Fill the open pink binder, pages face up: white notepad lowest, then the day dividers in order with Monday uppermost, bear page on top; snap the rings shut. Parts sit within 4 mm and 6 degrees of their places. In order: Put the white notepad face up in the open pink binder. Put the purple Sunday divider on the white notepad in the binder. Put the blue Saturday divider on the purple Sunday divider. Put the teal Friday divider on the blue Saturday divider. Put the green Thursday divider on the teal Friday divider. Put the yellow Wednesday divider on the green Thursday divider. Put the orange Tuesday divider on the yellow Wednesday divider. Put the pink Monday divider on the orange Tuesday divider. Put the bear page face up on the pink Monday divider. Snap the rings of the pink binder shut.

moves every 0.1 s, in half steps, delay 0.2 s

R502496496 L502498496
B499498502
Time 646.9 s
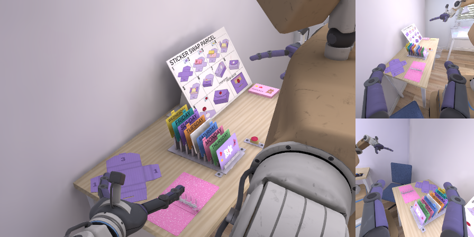C532 R555614496410511458458498591126t500426646i500574647e640583471 L470614378522529593596509475126t500575646i500426647e476618270

B497491507
R502498498 B494483514
B491474521
B488467527
L504496504 B486460532
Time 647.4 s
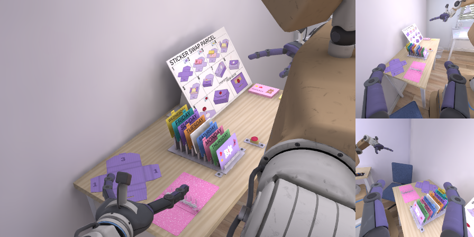C532 R555614499411511456455498589126t500426646i500574647e641583475 L473614378519528594597508478126t500575646i500426647e481618270

B485455536
B484451540
B483450541
B482448542
B483451540
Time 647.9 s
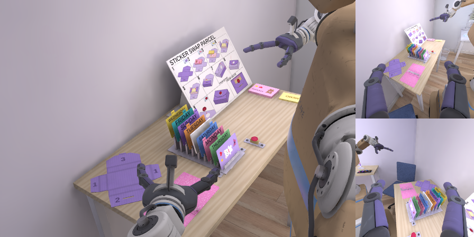C532 R555614516417511445444498583126t500426646i500574647e643583501 L489614386507529596599509490126t500575646i500426647e509618279

B485454537
B486458534
R498496496 B488464529
B490471523
B492479517
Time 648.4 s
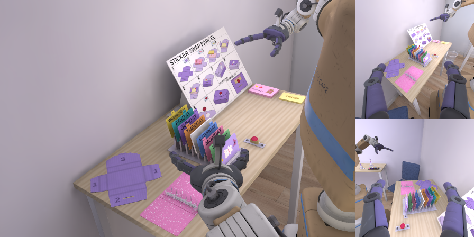C532 R552615535426511434433498574126t500426646i500574647e641583533 L505614397493529596600509504126t500575646i500426647e541618294

B495488511
hold
hold
hold
hold
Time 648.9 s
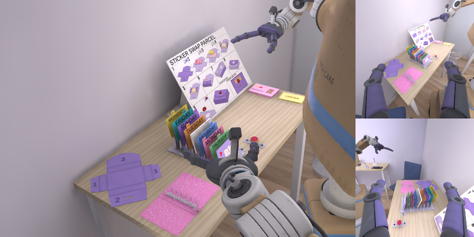C532 R550614540429511430430498571126t500426646i500574647e639583545 L509614400489529595599509509126t500575646i500426647e552618300

hold
hold
hold
hold
R498500500512496510500t500503500i500497500 L498504498498500500500
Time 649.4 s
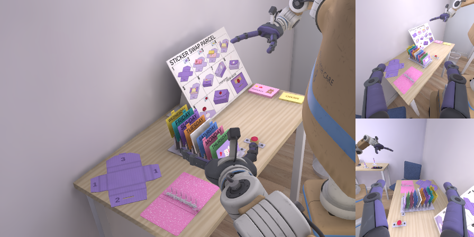C532 R550615540429511430430498571126t500426646i500574647e638583545 L509614400489529595599509509126t500575646i500426647e552618300

R492504504525490519500t500512500i500488500 L494510502
R488506506529486521500 L490514504496500502500
R488504504529486521500t500510499i500489499 L488516506494500502500
R488504502529488523500t500507499i500490499 L488520506494498502500
R488506502529488523500t500506500i500489500 L488524508494498502500
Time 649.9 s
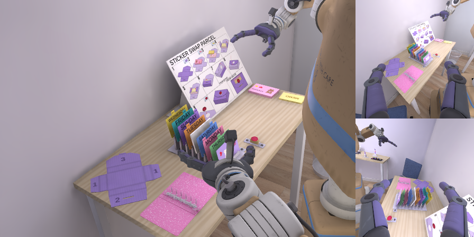C532 R548616541433514427426478564109t500437646i500562647e635580548 L507617401489531594599510508126t500575646i500426647e551618301

R486506502529486521500t500505500i500488500 L488528510494500502500
R484506502529486523500t500506500i500487500 L486530514494500502500
R482508501527486523500t500507500i500488500 L484534514494498500500
R484508500527484521500t500508500i500488500 L486536516494498500500
R482510501527484523500t500508500i500488500 L486536516492500502500
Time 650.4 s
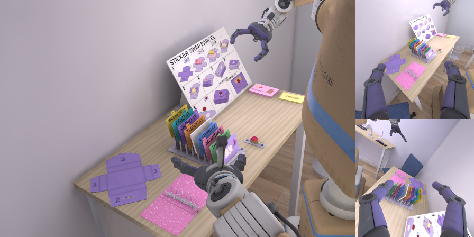C532 R544619542439519423428447544082t500447646i500545646e627575553 L503625404488536593599511508126t500575646i500426647e548620305

R480510499527484523500t500508500i500488500 L486536516492500502500
R480510497527484523500t500508500i500488500 L489536518494498502500
R482510497525484523500t500509500i500488500 L489536518494498502500
R480512497525484523500t500512500i500488500 L488536516494498502500
R478514497525484523500t500512500i500488500 L488536516494498502500
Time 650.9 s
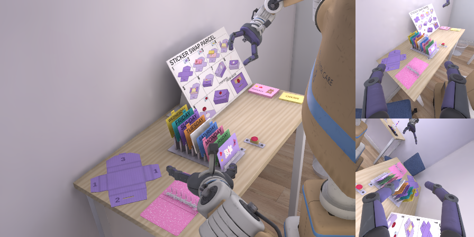C532 R538622542446526420437425518053t500459646i500528647e617571557 L499635410487541590599513508126t500575646i500426647e545623311

R478514495525484523500t500512500i500495500 L489538518494500502500
R478514495525482523500t500512500i500495500 L489538518494500502500
R480516495525482523500t500512500i500497500 L491536518494498502500
R480516493525484525500t500503500 L490538516492498502500
R480516491523484525500t500506497i500486495 L490538516494498500500
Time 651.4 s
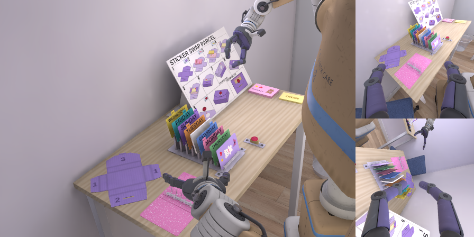C532 R532627542453533418455411490022t500477646i500516647e608570560 L495646415486546588599515508126t500575646i500426647e543626317

R478518491523482523500t500504500i500499500 L492538516494498500500
R478520493523482523500t500508498i500491496 L493536518492500502500
R480520491523482525500t500514495i500483492 L493538518492500502500
R480522489523482525500t500500501i500501500 L494536516492498502500
R482522489525482525500i500510504 L496536514492498502500
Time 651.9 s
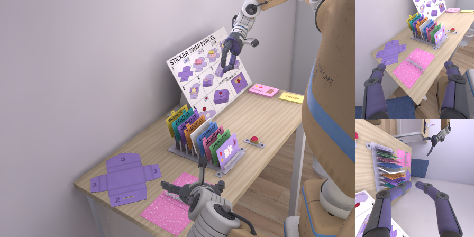C532 R526633540458539418479408466003t500487644i500507644e599572561 L492657421485551585598517507126t500575646i500426647e542629324

R482524489525482525500 L496532512492498502500
R482524487523482525500 L498528510492498502500
R484526486521482525500 L498524508494498502500
R486526486523482527500 L498522504494500502500
R486528486523482527500 L500518502492500502500
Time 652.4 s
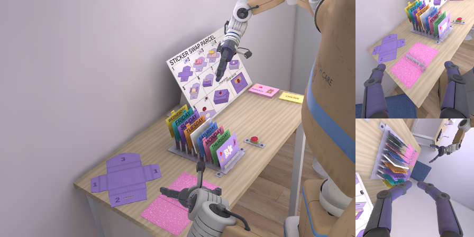C532 R521641538461547420508416447011t500486646i500513646e592575561 L491667424483557581598519508126t500575646i500426647e542630329

R488528486521482525500 L500514500
R490528486523484525500 L502506500496498502500
R490530486523484527500
R492530486523484527500
R494532486521484527500 L502498498
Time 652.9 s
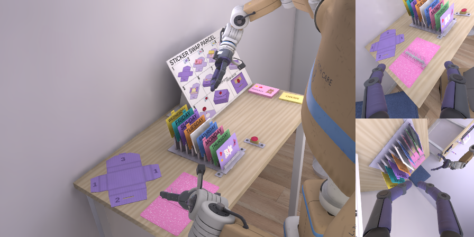C532 R516649535462553424537433435011t500486646i500514647e588578561 L490671425482560578598521507126t500575646i500426647e541631331

R496530486521484527500
R500532486523484527500
R502532484523484527500
R504528486519486523500
R502518490512492514500
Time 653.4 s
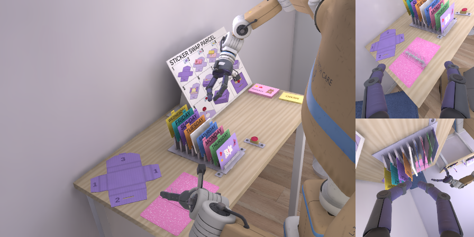C532 R515659532459557429562460432011t500486646i500514647e587580560 L490671425481560578598521507126t500575646i500426647e541631331

hold
hold
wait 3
R504494496 L502496496
hold
L504496496
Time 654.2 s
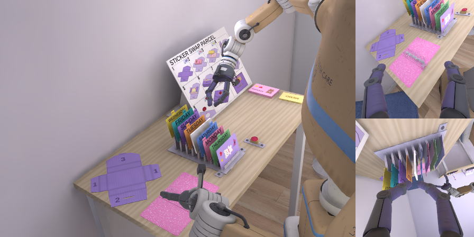C532 R515663531458559431568470433011t500486646i500514647e587581560 L490671425481560578598521507126t500575646i500426647e541631331

hold
R502496498
R502498496500498502500
R500512490504494502500
R500528484506488504500
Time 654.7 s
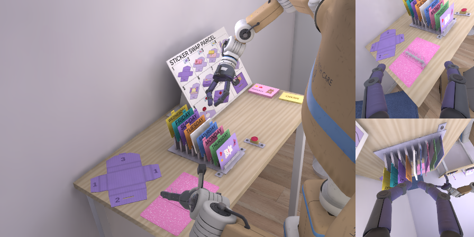C532 R515662530458559431568470433011t500486646i500514647e588581560 L490671425481560578598521507126t500575646i500426647e542631331

R497536480508484504500
R497536478508484504500
R493526476506492506500
R491514474506498508500
R493506474506500508500
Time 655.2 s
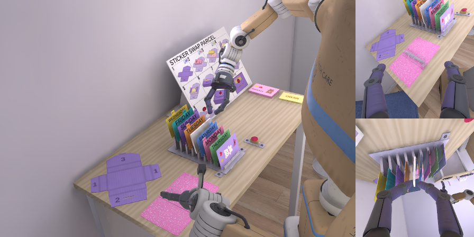C532 R514670527464561429576475440011t500486646i500514647e582585558 L490671425481560578598521507126t500575646i500426647e542631331

R495502476506500508500
R497500480506500506500
R498498484504500504500
R500496490502500502500
hold
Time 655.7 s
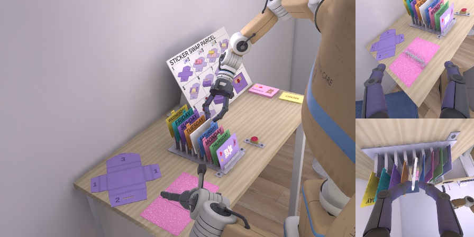C532 R512673521461562432578483440011t500486646i500514647e582587558 L490671425481560578598521507126t500575646i500426647e542631331

hold
Rt500505500i500495500
hold
Rt500505500i500495500
Rt500505500i500495500
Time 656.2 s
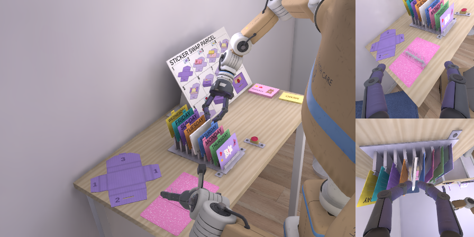C532 R512673520460562433578484439007t500488646i500512647e582587558 L490671425481560578598521507126t500575646i500426647e542631331

Rt500504498i500493497
Rt500514492i500478488
R500498498t500523485i500465476
Rt500526483i500463473
Rt500526484i500463474
Rt500525485
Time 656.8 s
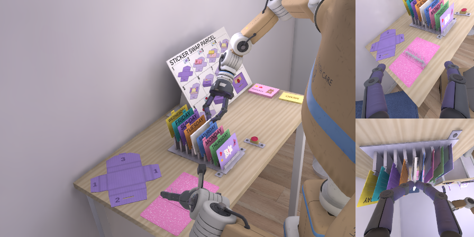C532 R512673520460562433578484439000t500492645i500508646e582587558 L490671425481560578598521507126t500575646i500426647e542631331

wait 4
R502496498
R500488500
R498478502
R492456506492502498500
R486434510482502497500
R484420512474504505500
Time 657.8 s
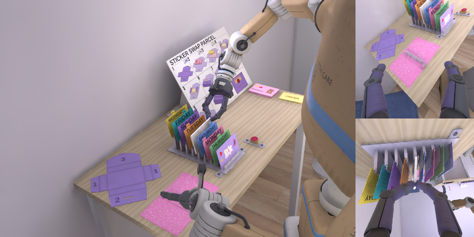C532 R511671520460562433578484439000t500492645i500508646e582586558 L490671425481560578598521507126t500575646i500426647e542631331

R484418512470508513500
R490430500472514511500
R496444486476520503500
R499460470476524497500
R501472460474528495500
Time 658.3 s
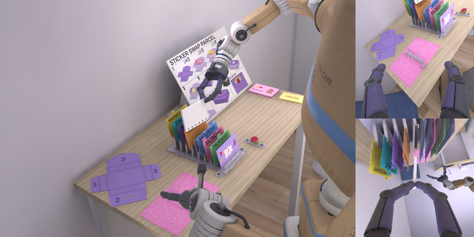C532 R507653523453545424575474439000t500492645i500508646e586582560 L490671425481560578598521507126t500575646i500426647e542631331

R503484450474530495500
R504492444474530495500
R508502438472528497500
R508508434472528497500e490530494
R510514428474530495500
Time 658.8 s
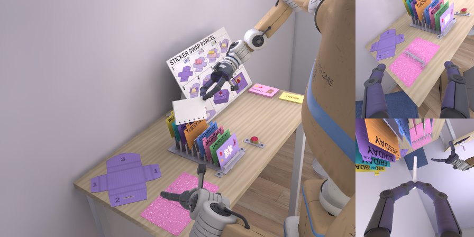C532 R506647513437531429556456430000t500492645i500508646e593581560 L490671425481560578598521507126t500575646i500426647e542631331

R508518426474530495500
R510526424474528497500
R510530422474528497500
R508534426474528495500
R508540424474530495500
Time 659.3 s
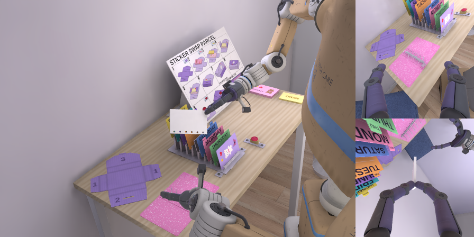C532 R508651494421519442535436431000t500492645i500508646e590594557 L490671425481560578598521507126t500575646i500426647e542631331

R506544426474530495500
R504546428474530495500e494602418
R500552432476530495500
R496556434476530495500
R494556444474528495500
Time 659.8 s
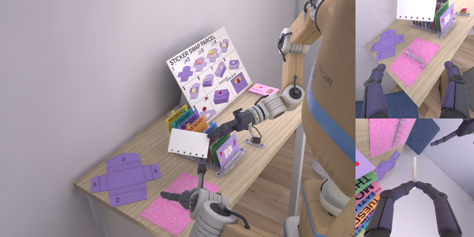C532 R509663476408512462514419443000t500492645i500508646e588620541 L490671425481560578598521507126t500575646i500426647e542631331

R493560450474528493500
R491558456476528493500
R489554460476528495500
R489544468476528495500
R493536474478524493500
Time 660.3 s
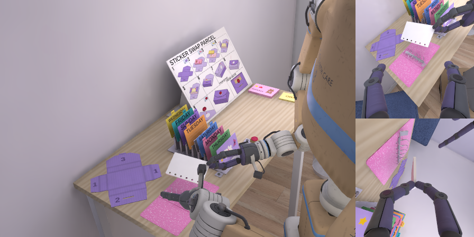C532 R507679462402510484496407462000t500492645i500508646e591639512 L490671425481560578598521507126t500575646i500426647e542631331

R498522486486516494500e510506442
Re509502478
hold
hold
hold
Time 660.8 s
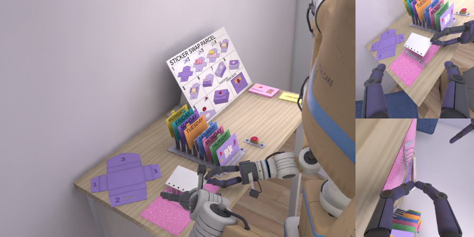C532 R505687457401513500487403478000t500492645i500508646e594643492 L490671425481560578598521507126t500575646i500426647e541631331

hold
hold
R500496502
hold
R502498502
hold
